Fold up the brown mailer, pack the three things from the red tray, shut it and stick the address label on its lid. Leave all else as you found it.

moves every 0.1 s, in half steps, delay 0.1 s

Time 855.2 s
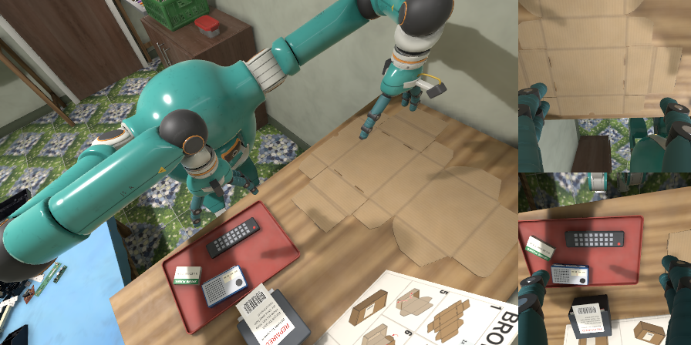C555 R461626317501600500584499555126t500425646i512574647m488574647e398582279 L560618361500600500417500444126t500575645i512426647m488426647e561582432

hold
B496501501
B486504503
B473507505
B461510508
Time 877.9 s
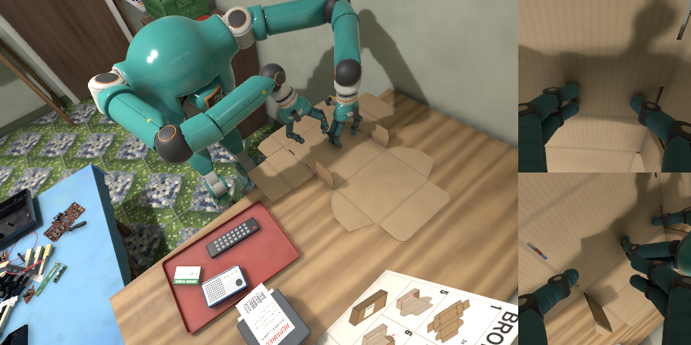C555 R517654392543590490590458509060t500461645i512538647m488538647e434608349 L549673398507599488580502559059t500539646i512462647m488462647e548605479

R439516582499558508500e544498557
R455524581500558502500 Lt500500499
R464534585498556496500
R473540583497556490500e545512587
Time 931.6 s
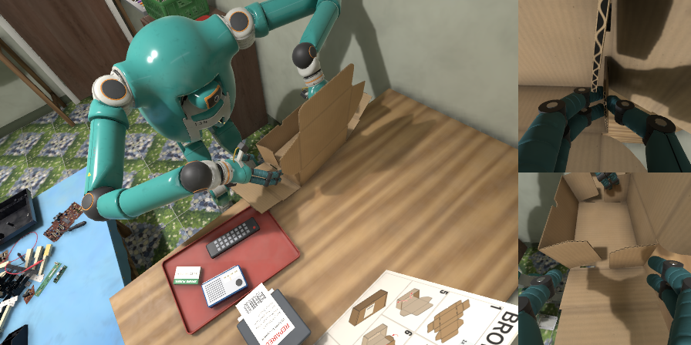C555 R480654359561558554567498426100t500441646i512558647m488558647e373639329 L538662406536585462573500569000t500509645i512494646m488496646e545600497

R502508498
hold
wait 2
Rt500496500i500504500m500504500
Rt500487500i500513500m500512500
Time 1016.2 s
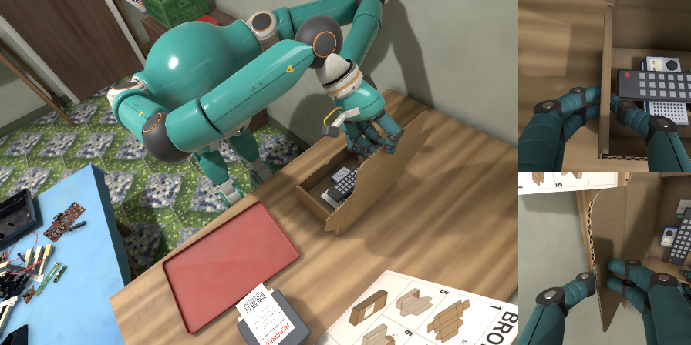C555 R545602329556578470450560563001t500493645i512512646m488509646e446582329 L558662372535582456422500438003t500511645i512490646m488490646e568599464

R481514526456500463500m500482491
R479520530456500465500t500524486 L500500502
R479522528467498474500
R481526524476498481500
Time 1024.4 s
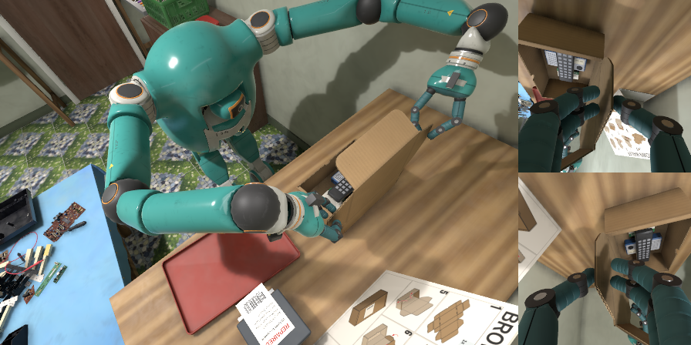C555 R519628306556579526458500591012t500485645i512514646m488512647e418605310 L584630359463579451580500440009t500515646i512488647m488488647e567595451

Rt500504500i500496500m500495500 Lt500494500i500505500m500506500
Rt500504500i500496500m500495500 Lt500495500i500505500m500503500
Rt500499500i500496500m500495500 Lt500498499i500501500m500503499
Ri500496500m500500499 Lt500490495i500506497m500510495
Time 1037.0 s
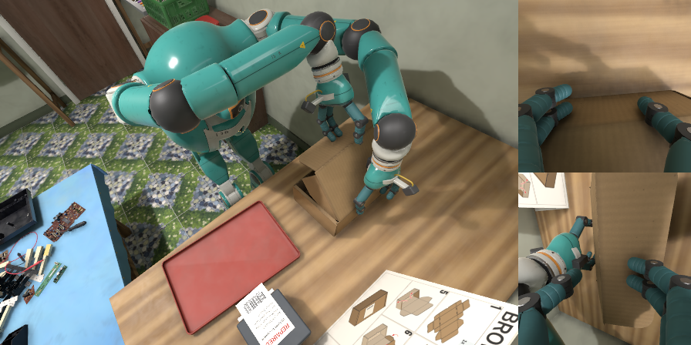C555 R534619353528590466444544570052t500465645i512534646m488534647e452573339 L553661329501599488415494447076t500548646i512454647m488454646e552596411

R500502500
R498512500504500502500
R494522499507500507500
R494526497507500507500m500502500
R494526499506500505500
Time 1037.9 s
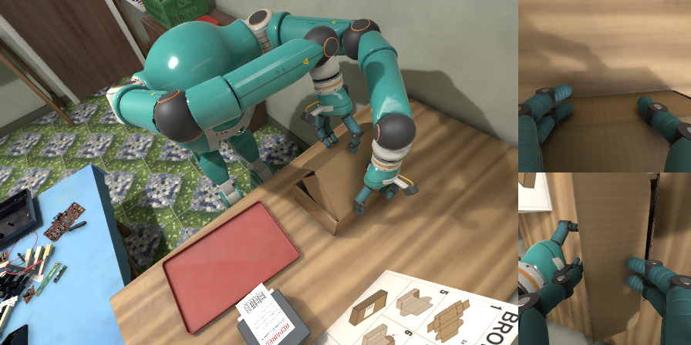C555 R532626353521594473441534574052t500465645i512534646m488534646e452578337 L553661330501599488415494447076t500547646i512454647m488454646e552596411

R505534494515500512500m500499500 Lt500498500
R505532494513500511500
R505528494i500500501m500501500 Lm500500501
R505524494t500504500i500497500m500498500
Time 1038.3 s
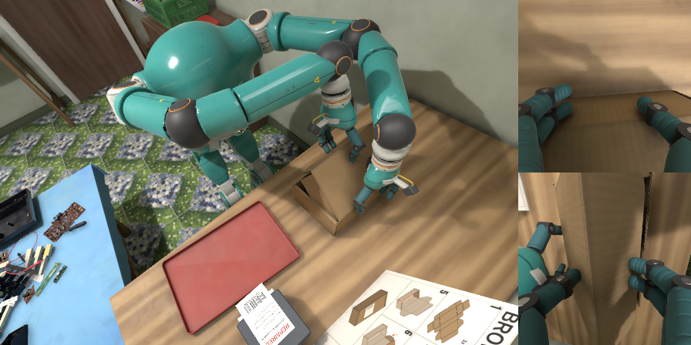C555 R533633352513598484439520577054t500464645i512535646m488536646e455584337 L553661330501599488415494447076t500547646i512454647m488454646e552596411

R504524496498500498500t500507499i500495499m500495499
R504522496t500506499i500494499m500495500 Lt500499499
R503520494498500498500 Lm500501500
R502518496m500495500
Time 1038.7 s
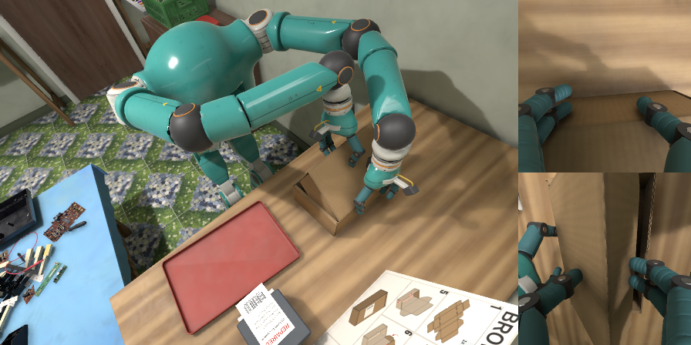C555 R533637352513598484439521576051t500467645i512535646m488535646e456587337 L553661330501599488415494447075t500546645i512454647m488453647e552596411

Lm500501499
Rt500502500m500496499
Rt500501501i500497500m500497500 Lt500500501
Rt500500501m500498500
R500508498498500498500t500499501i500498500m500499500
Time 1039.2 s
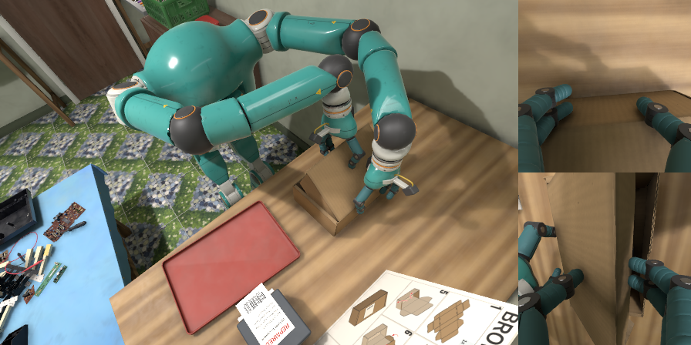C555 R533639351513598484439521576051t500467645i512535646m488535646e456587336 L553661330501599488415494447075t500546645i512454647m488454646e552597411

R496514504489500491500i500499500
R491520509481500486500
R490524513480500484500i500498500
R490524513480500482500t500502500e491490493
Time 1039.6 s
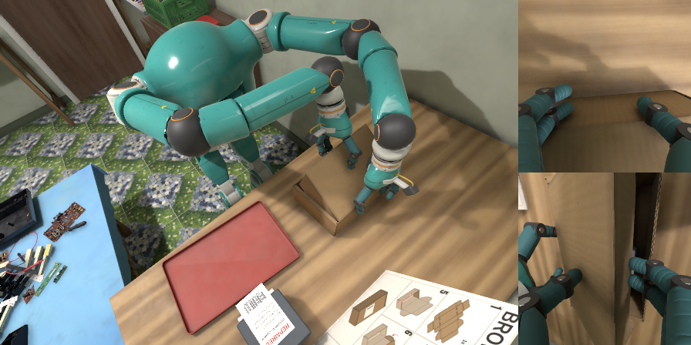C555 R532641352519595476440530574053t500465646i512535646m488535646e454587335 L553661330501599488415494447075t500547645i512454647m488455646e552597411

R490524513480500482500t500505499i500496500m500497500
R490520513485500488500t500507499
R490516513504500502500 Lm500499500
R493510511517500514500
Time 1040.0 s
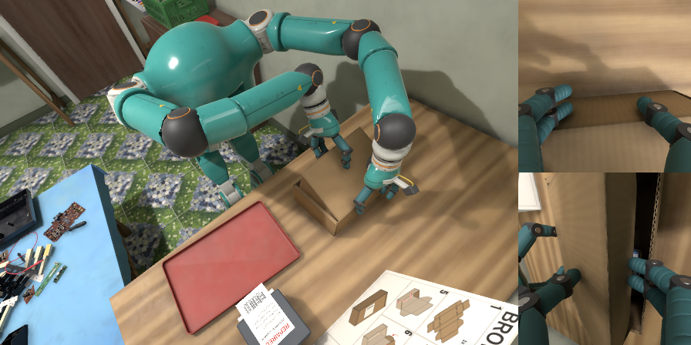C555 R530646355529588464445547569054t500464646i512535647m488535647e453586334 L553661330501599488415494447075t500547645i512454647m488454646e552597411

R495506508515498512500i500496499
R498502504506498505500 Lt500501500
hold
Rt500506499
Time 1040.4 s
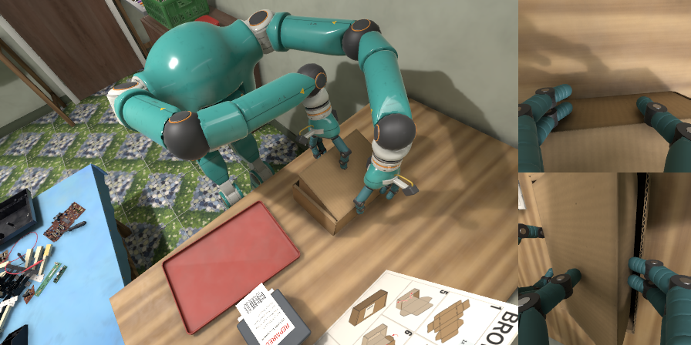C555 R529647356524593471442538572054t500464646i512535647m488535647e453587333 L553661330501599488415494447075t500547645i512454647m488454646e552597411

hold
R498502502504500502500t500504500i500498500m500498500
R493502507511500509500t500501500i500499500m500499500
R490504513518500516500t500499500i500501500m500501500
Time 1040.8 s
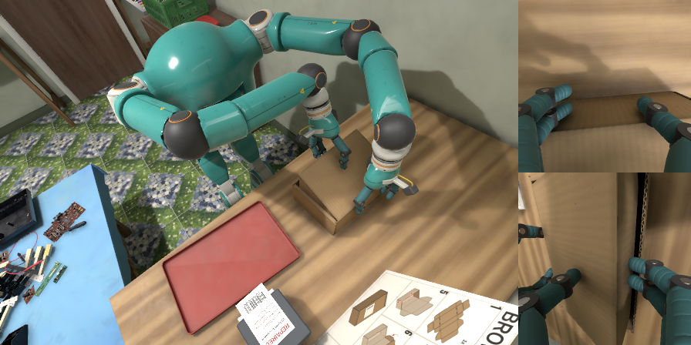C555 R529647357523593472442536573055t500463646i512535647m488535647e453587333 L553661330501599488415494447076t500547645i512454647m488454646e552597411

R488508515518500516500t500499500i500502500m500503500
R488514515515500512500t500498500i500505500m500505500
R488520515t500497500i500506500m500506500
R489522513t500491499i500512500m500511500
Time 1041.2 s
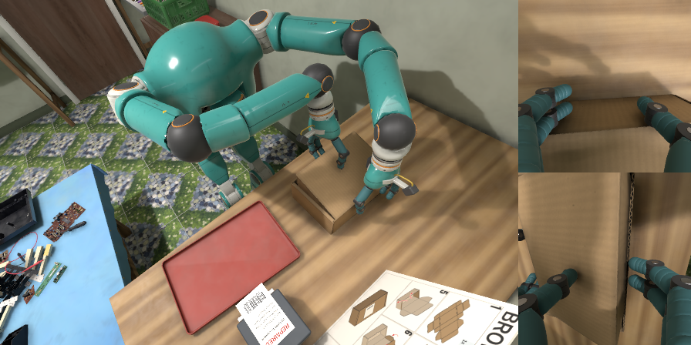C555 R526649360514598483439522576063t500457646i512537647m488538647e454590333 L553661330501599488415494447076t500547645i512454647m488454646e552597411

R493522509t500491499
R496522504
R498522502t500496500
R500522500
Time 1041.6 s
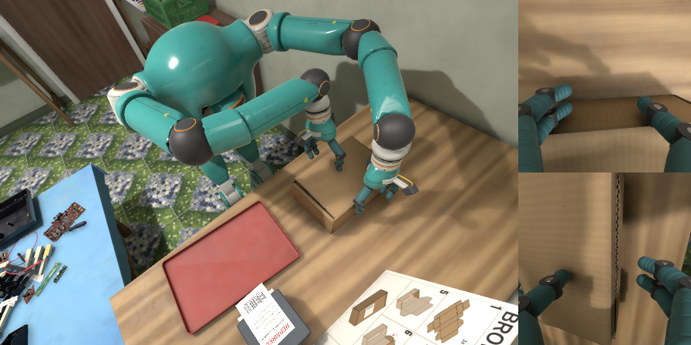C555 R525652362514598483439522576080t500449645i512547647m488546647e454592333 L553661330501599488415494447076t500547645i512454647m488454646e552597411

R500522498t500499500
R500520498
R500514498t500501500
Rt500502501
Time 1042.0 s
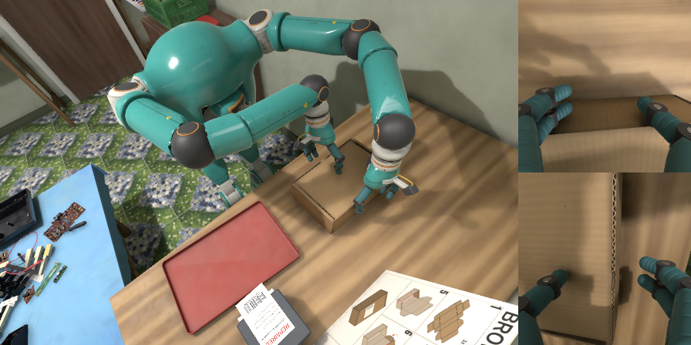C555 R525656362514598483439522576083t500448645i512548647m488547647e454594333 L553661330501599488415494447076t500547645i512454647m488454646e552597411

hold
Rt500504501
R499496494t500509501i500494500m500494500e498492500 L504488498t500495500i500506500m500506500
R490456485500500500500t500515501i500488500m500488500e485468492 L510448499t500488500i500512500m500512500
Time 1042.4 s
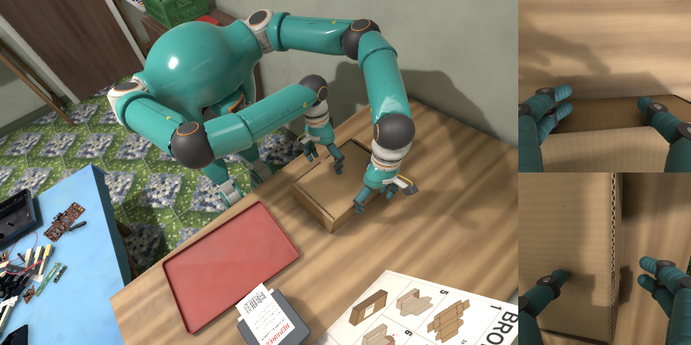C555 R525656362515597482439523576083t500447645i512548647m488547647e454594333 L553661330501599488415494447076t500547645i512454647m488454646e552597411

R475424471492500495500t500513500i500488500e466450480 L519414510498498502500i500512500m500512500
R454438447483500488500t500508500i500488500m500488500e444456462 L530418538493496505500t500489500i500512500m500512500
R436468422478500481500t500508500i500488500m500488500e418470443 L543436563491494507500t500488500i500512500m500512500
R430482410474500479500t500511500i500488500m500488500e406476441 L552444578491492509500t500488500i500512500m500512500
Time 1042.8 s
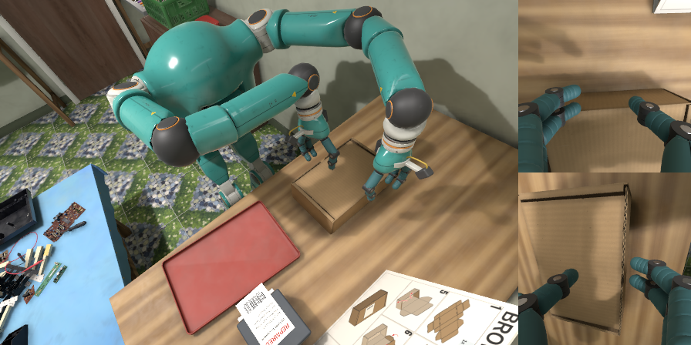C555 R519645355519595476440530574058t500461646i512536647m488536647e446585328 L557647333499599486416492446053t500536646i512466647m488465646e554590416

R429488412474500479500t500512500i500494500m500495500 L549450580493490509500t500488500i500512500m500512500
R429490414474500479500t500505500i500495500m500494500 L549454582493490509500t500488500i500512500m500512500
R427492411472502479500t500506500i500496500 L542460571493492509500t500496499i500503499m500503499
R428492409472502479500t500504499i500496499m500495499 L526476541495496506500t500499500i500502500m500501500
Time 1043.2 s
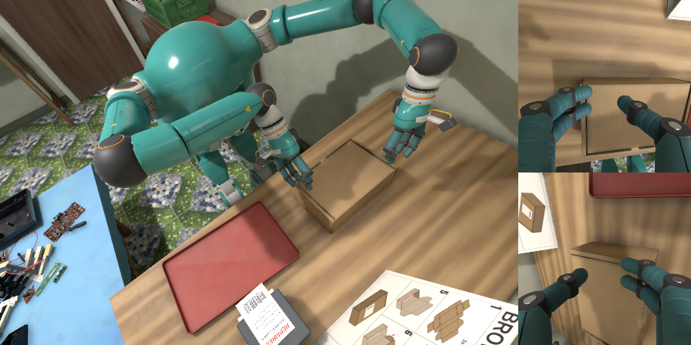C555 R504641335534584458448554566037t500472646i512526647m488526647e424582316 L568635350494598479421483441025t500522646i512479647m488479647e563586437

R427498411472500479500t500502500i500499500m500498500 Lt500498500i500502500m500501500
R425508413472500479500t500502500i500499500 Lt500488496i500510497m500509498
R425518415474500479500t500501500 Lt500499500i500501500m500500501
R426528419474500479500 Lt500498500i500502500m500501500
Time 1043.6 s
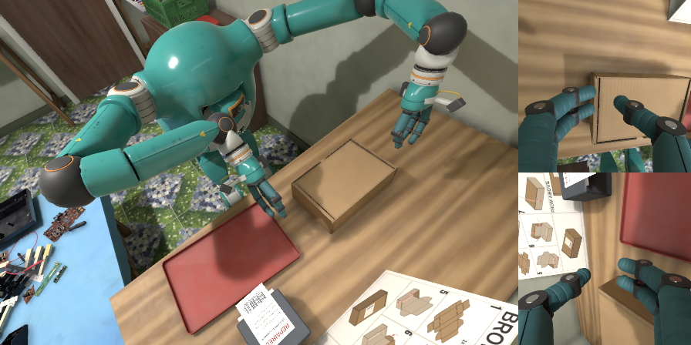C555 R487641315547566441459575552031t500475646i512523646m488522647e400585310 L571632355492597476422479440017t500517645i512484646m488482646e564585443

R424536421472500479500e391538504 Lt500492497i500506498m500506498e500500500
R424540423472500477500e398536513 Lt500502501i500499501m500501500e500498500
R434542422474500479500 Lt500494498i500505498m500506498
R459548419480500484500 Lt500505503i500497502m500498502
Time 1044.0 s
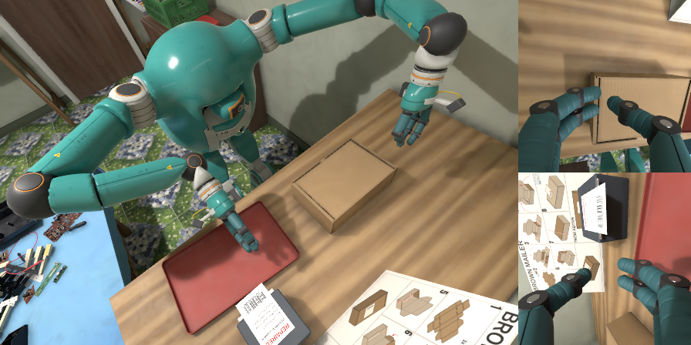C555 R471648297555545430473589535029t500476645i512523646m488523647e375593310 L571632356492597477422479440006t500511643i512489645m488487645e564585442

R484548428485500488500 Li500498501m500499501
R497530457 Lt500504502
R501506488496500498500
hold
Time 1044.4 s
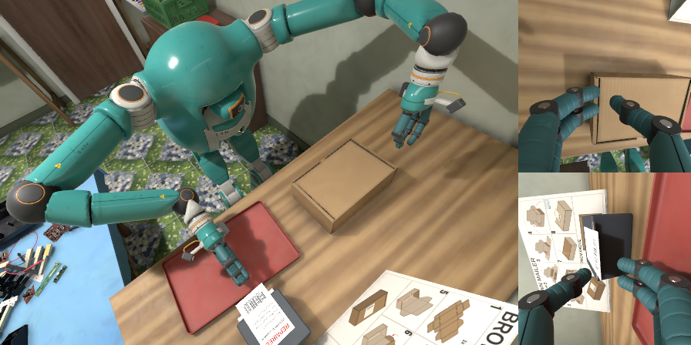C555 R465656282558532425481595525029t500476645i512523646m488523647e369600312 L571632355492597477422480440012t500515646i512486646m488486646e564585442

hold
hold
hold
R502500498
hold
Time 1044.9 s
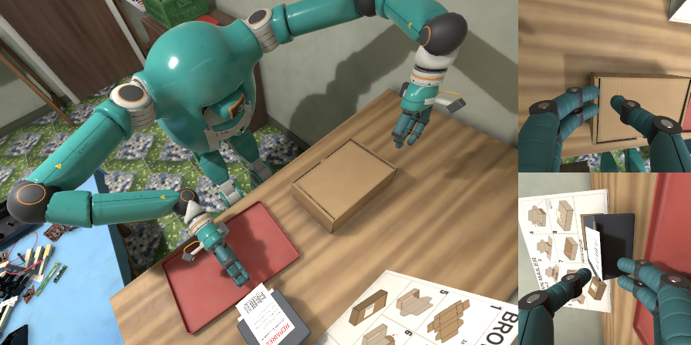C555 R465656282559531425481595524029t500476645i512523646m488523647e369600312 L571632355492597477422480440012t500516646i512486646m488486646e564585442

R502500500
hold
hold
R504504480
R510508463
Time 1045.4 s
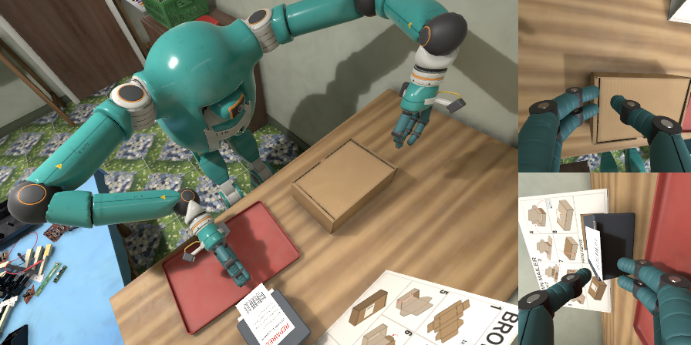C555 R466656282559531425481595524029t500476645i512523646m488523647e369600311 L571632356492597477422480440012t500516646i512486646m488486646e564585442

R519508460
R522506466
R519502474
R516500482
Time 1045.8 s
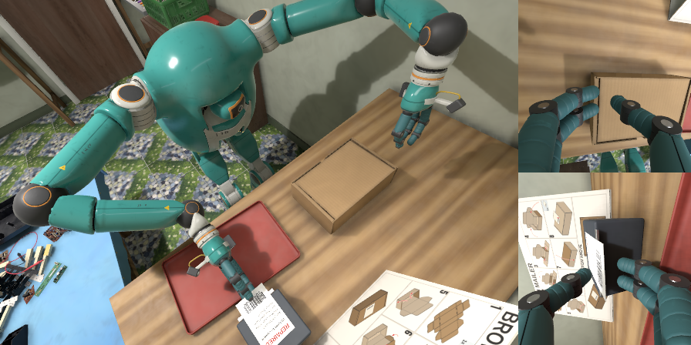C555 R470657274559531425481595524029t500476645i512523646m488523647e371601311 L571632355492597477422480440012t500516646i512486646m488486646e564585442

R509500491
hold
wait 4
R498502500
hold
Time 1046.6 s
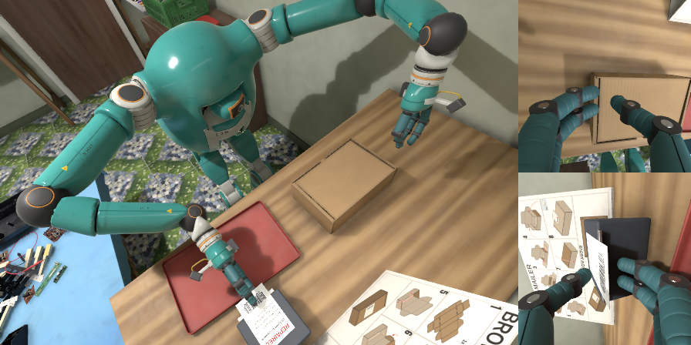C555 R471657272559531425481595524029t500476645i512523646m488523647e373602310 L571632356492597477422480440012t500516646i512486646m488486646e564585442

R498500500
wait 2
Rt500505500i500495500m500494500
hold
Rt500505500
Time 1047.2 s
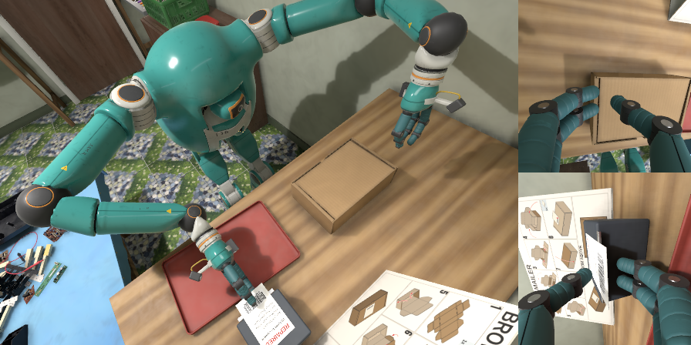C555 R471657272559531425481595524023t500479645i512520647m488519647e373602310 L571632356492597477422480440012t500516646i512486646m488486646e564585442

Rt500505500i500495500m500494500
Rt500505500i500495500m500494500
Rt500505500i500495500m500494500
Rt500505500i500495500m500494500
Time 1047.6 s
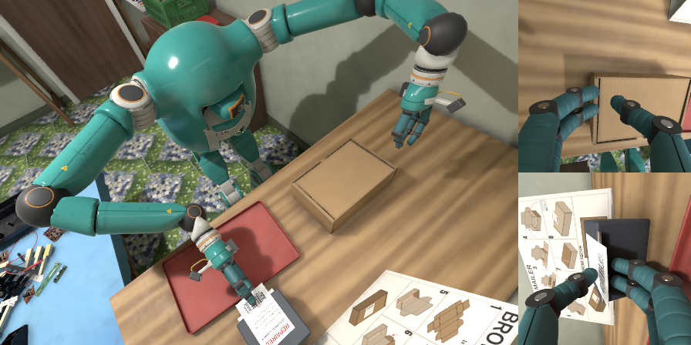C555 R471657272559531425481595524013t500484645i512515647m488514647e373602310 L571632356492597477422480440012t500516646i512486646m488486646e564585442

Rt500505500i500495500m500494500
Rt500505500i500495500m500494500
Rt500505500i500495500m500494499
Rt500505500i500495500
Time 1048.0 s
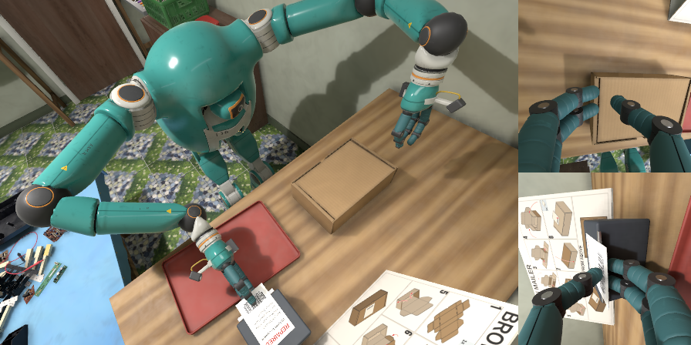C555 R471657272559531425481595524002t500490646i512510647m488507647e373602310 L571632356492597477422480440012t500516646i512486646m488486646e564585442

Rt500499500i500495500
Rt500509496i500494498m500492497
Rt500518490i500489494m500485493
Rt500525485i500484490m500480489
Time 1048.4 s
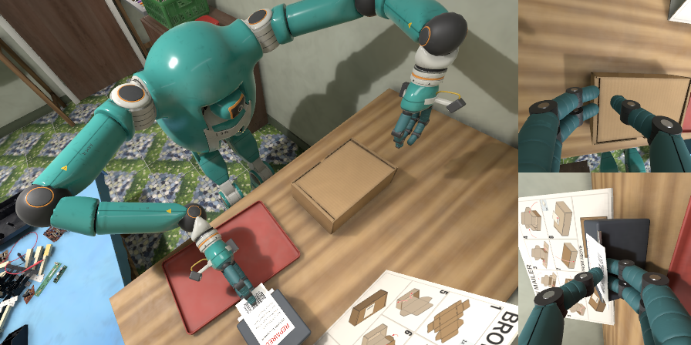C555 R471657272559531425481595524000t500491646i512505647m488505647e373602310 L571632356492597477422480440012t500516646i512486646m488486646e564585442

Ri500485491
Rt500524486i500485492
Rm500481490
hold
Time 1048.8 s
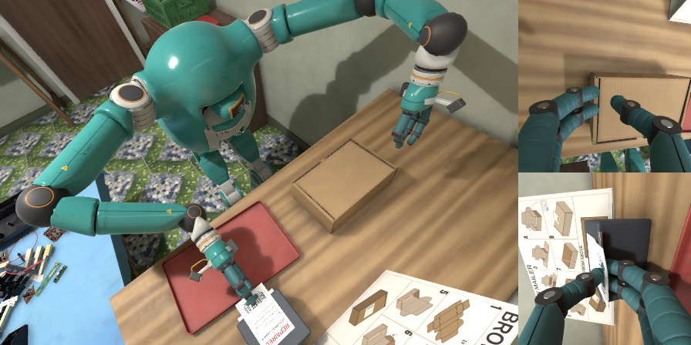C555 R471657272559530425481595524000t500492645i512504645m488504646e373602310 L571632356492597477422479440012t500516646i512486646m488486646e564585442

Rt500523487
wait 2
R498494504
R495482508
R493464511
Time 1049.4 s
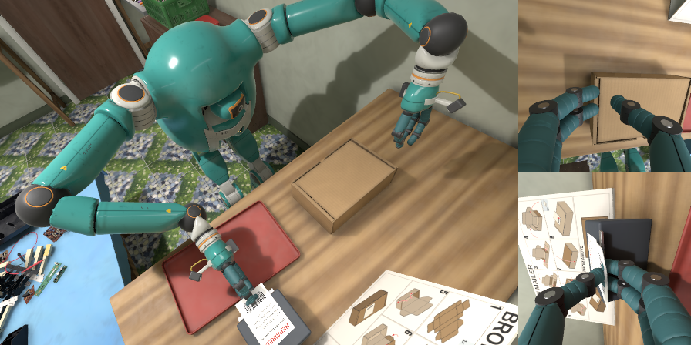C555 R471656272559531425481595524000t500493645i512505645m488504646e373602310 L571632355492597477422480440012t500516646i512486646m488486646e564585442

R489442513
R486428517500502500500
R484416520e468452521 Le500502500
R485410530e467452523
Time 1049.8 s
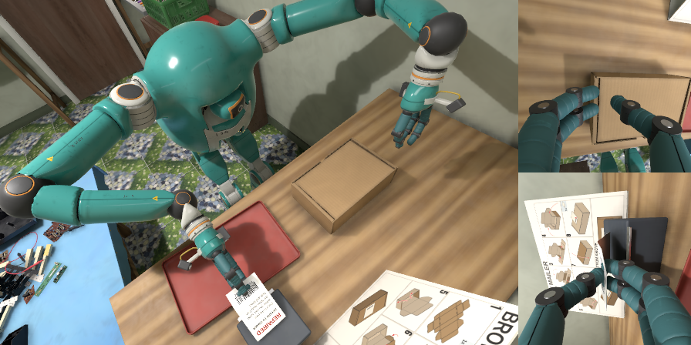C555 R468643276558531425481595525000t500493645i512505645m488504646e368596313 L571632355492597477422479440012t500516646i512486646m488486646e564585442

R487404545
R509422561502500502500
R543458579
R570486590502502502500
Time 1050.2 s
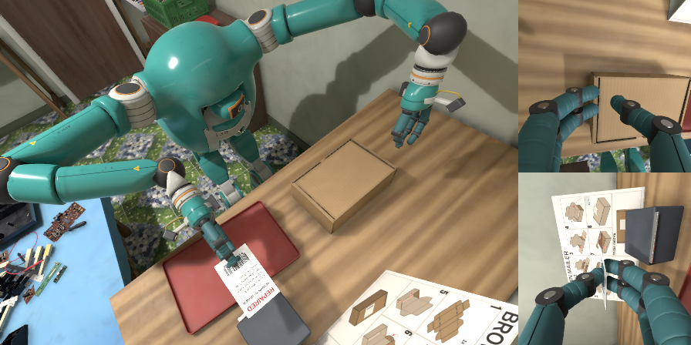C555 R468626287558532425480595525000t500493645i512505645m488504646e363587316 L571632356492597476422480440012t500516646i512486646m488486646e564585442

R578494591504502502500e630490468
R579496589504502502500e637488479
R578498593504500502500e644494492
R578500593504500502500e646496506
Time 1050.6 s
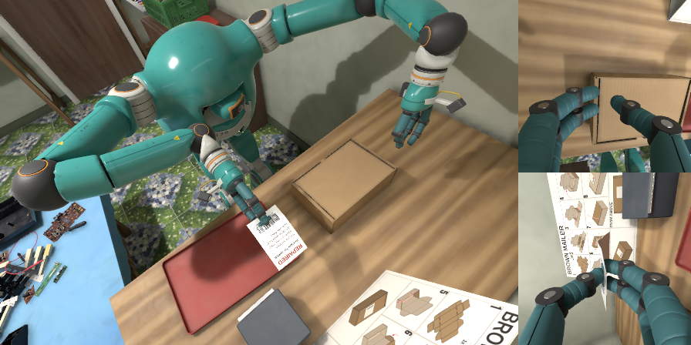C555 R487625310557536426478593528000t500493645i512505645m488504646e397585310 L571632356492597477422480440012t500516646i512486646m488486646e564585442

R577498589504502502500e642496522
R578500593e639496534
R578500593504500502500
R576498591504500502500
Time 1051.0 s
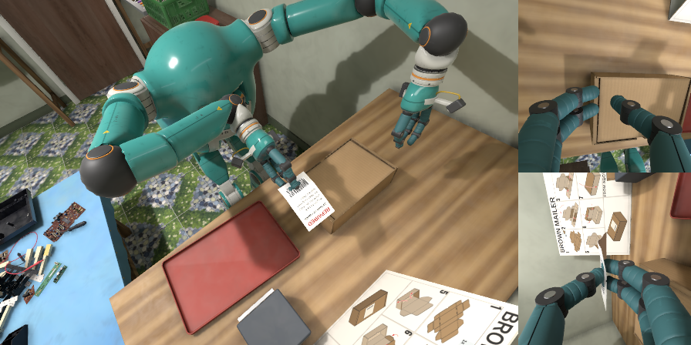C555 R502624328556538426477593530000t500493645i512505645m488504646e421584314 L571632355492597477422480440012t500516646i512486646m488486646e564585442

R576500591504500502500e611482571
R576498591504500502500e601456588
R578496593504500502500e590462595 Le500498500
R559498569e563486569
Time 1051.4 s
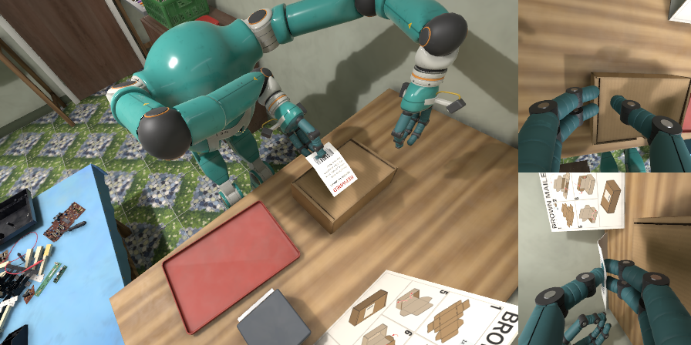C555 R522624350554541427476591534000t500493645i512505645m488504646e450578334 L571632356492597476422479440012t500516646i512486646m488486646e564584442

R527504531
L500498498
R498496498500500500500
hold
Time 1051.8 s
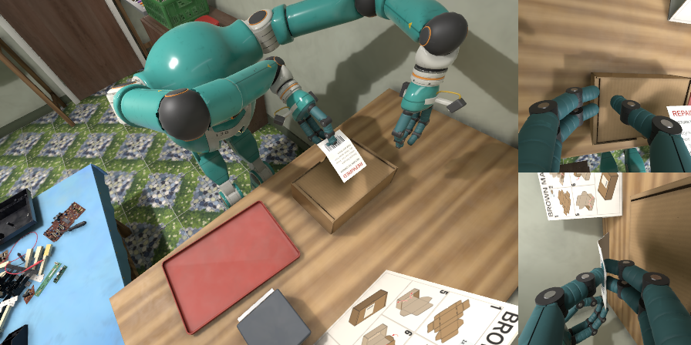C555 R525624354554542427475591534000t500493645i512505645m488504646e454578338 L571632355492597477422480440012t500516646i512486646m488486646e564585442

hold
hold
hold
R500500498m500480489
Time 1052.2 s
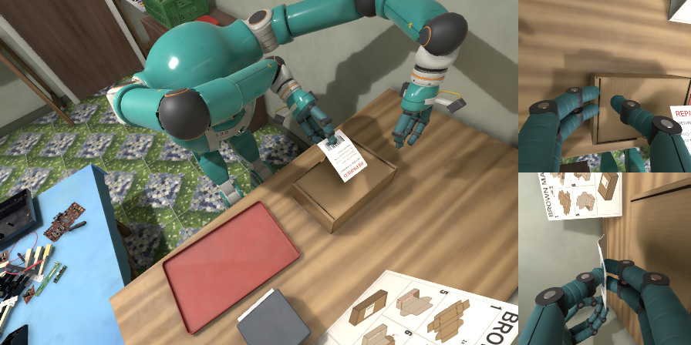C555 R525624354554542427475591534000t500493645i512505645m488504646e454578338 L571632356492597477422479440012t500516646i512486646m488486646e564585442

hold
hold
hold
R504528496
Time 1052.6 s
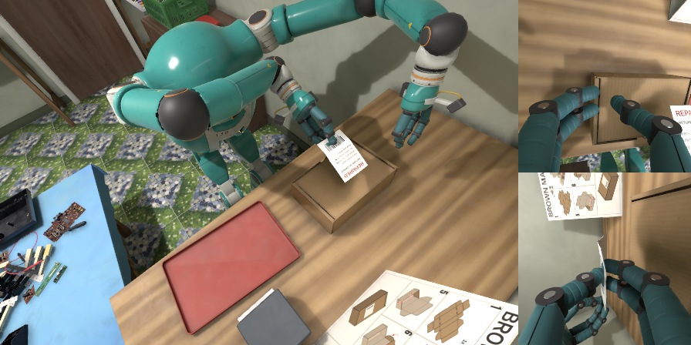C555 R525624354554542427475591534000t500493645i512505645m488504646e454578338 L571632356492597477422479440012t500516646i512486646m488486646e564585442

R509556491 L494502497502500498500
R509564491 L464516478513500495500
R507562491 L430528456523500491500
R505552492 L415534446528500487500
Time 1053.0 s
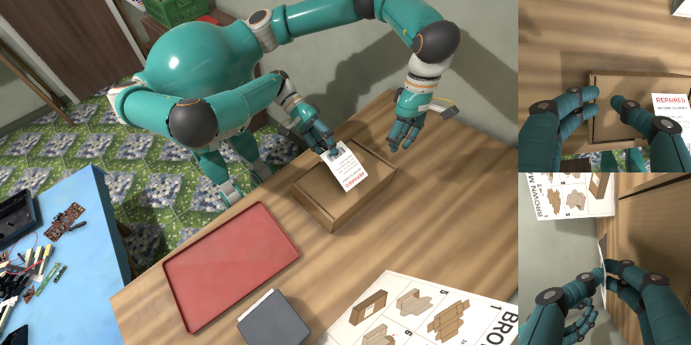C555 R527635353553542427475591534000t500493645i512505645m488504646e456584338 L566635353495598483422485439012t500516646i512486646m488486646e563585439

R502540498 L413536446526500487500
R498532502 L417538450515500494500e459504419
R497528506 L423538453504500498500e466504444
R495528508 L441542467e478514459
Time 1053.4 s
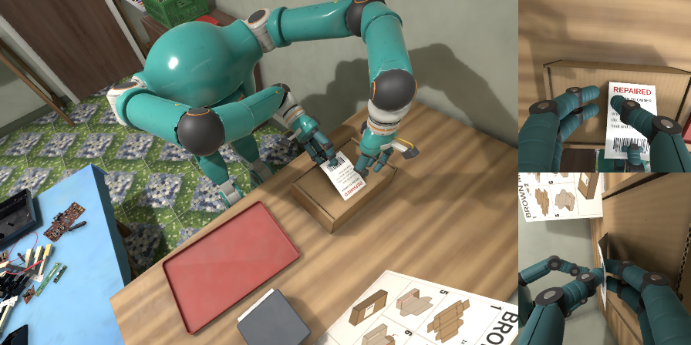C555 R527644352553542427475591534000t500493645i512505645m488504646e458590338 L548643341502600498421500438012t500516646i512486646m488486646e554585419

R495526508 L460544483
R500516504 L478536496
R500510498 L491532505
R502504496 L495526508
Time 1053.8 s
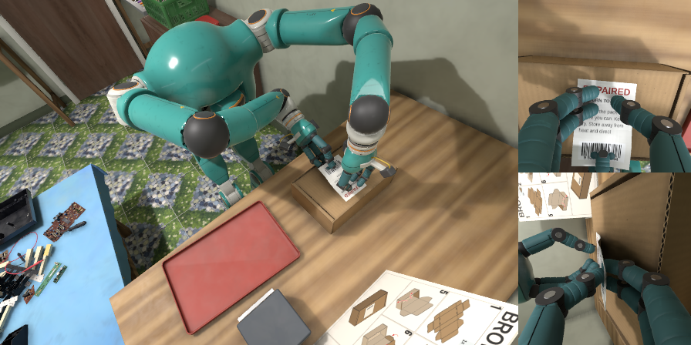C555 R527648353553542427475591534000t500493645i512505645m488504646e459593339 L540651338502600498421500438012t500516646i512486646m488486646e551589413

L497522506
R500500500 L498516502
hold
hold
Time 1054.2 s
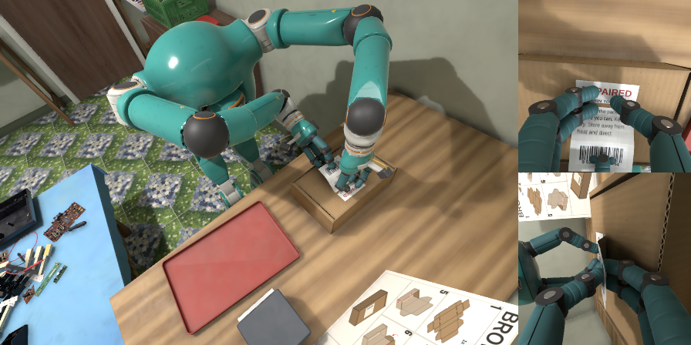C555 R527649353553542427475591534000t500493645i512505645m488504646e459593339 L539653339502600497421500438012t500515645i512486646m488486646e552590414

hold
Rt500512495i500492496m500489495 Lm500499501
Rt500499500i500499500m500499500 L500514502
Rt500499500i500501500m500502500 Lt500502501i500500501
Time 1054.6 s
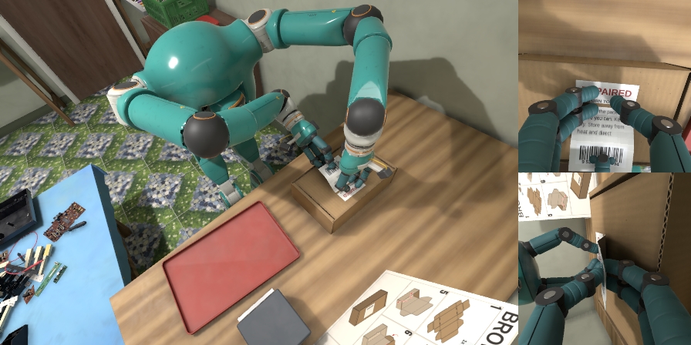C555 R527649353553542427475591534000t500492645i512505645m488504646e459593339 L539653339502600497421500438012t500515645i512486646m488486646e552590414

Rt500498500i500503500m500503500
Rt500497500i500504500m500504500
Rt500492500i500508500m500511500
Rt500493500i500508500m500512500 L500514502i500499501
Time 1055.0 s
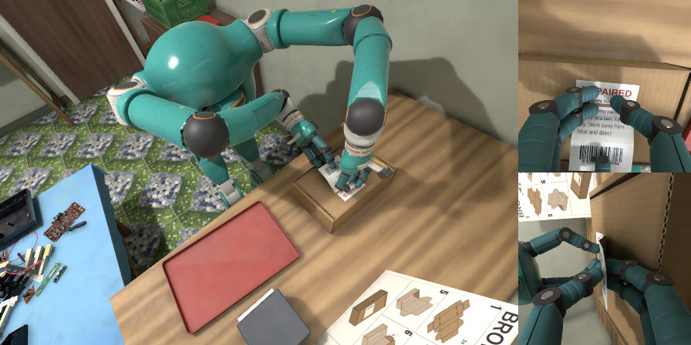C555 R527649353553542427475591534004t500488645i512509646m488508646e459593339 L539653339502600497421500438012t500515645i512486646m488486646e552590414

Rm500512500
Ri500505501m500510500 Lt500502501m500499502
Ri500504501m500509501
R500502500i500505501m500506501
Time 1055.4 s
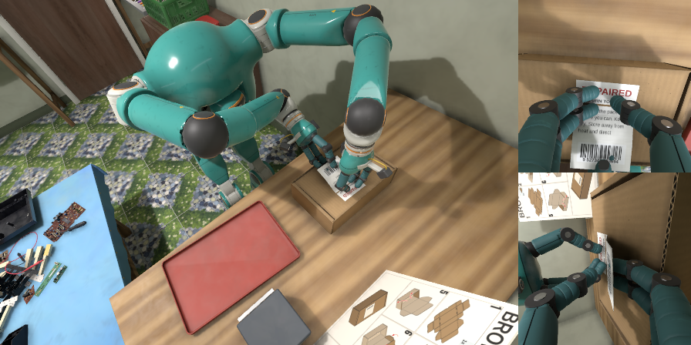C555 R527648353553542427475591534015t500483645i512514646m488516645e459593339 L539653339502600497421500438012t500515645i512486646m488486646e552590414

R500500500i500504501 Lt500502501m500498501
R500496500500500500500m500505502
R500494500 Li500498501
R498494504m500502501 L500514502
